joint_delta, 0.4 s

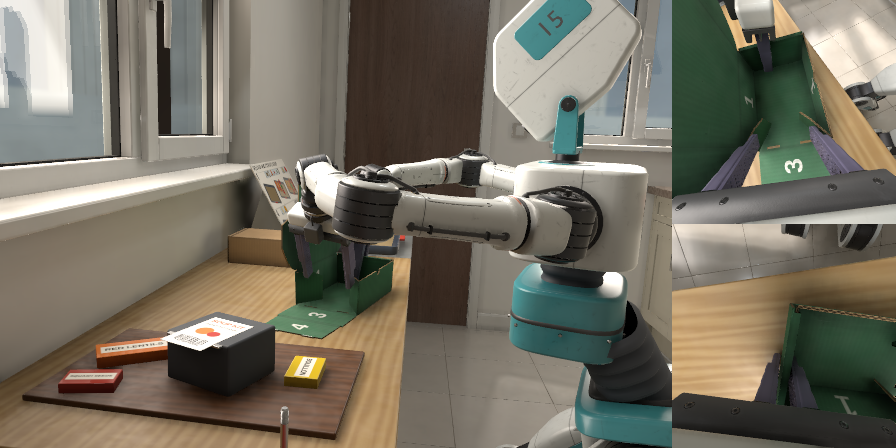R joints 99 25 -99 86 -89 80 -122, 543 -99 796, 16 2 -99, -5 100 1, 15. L joints 97 45 -90 96 -71 70 -40, 509 110 855, 10 -46 -88, -99 -3 -10, 89. Torso joints 203. Base. Camera -40 1168 1163, 45 -88 -16, -89 -46 3

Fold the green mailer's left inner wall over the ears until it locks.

R492498491500492495503501 L521526525413537663177446 T499 B500500500
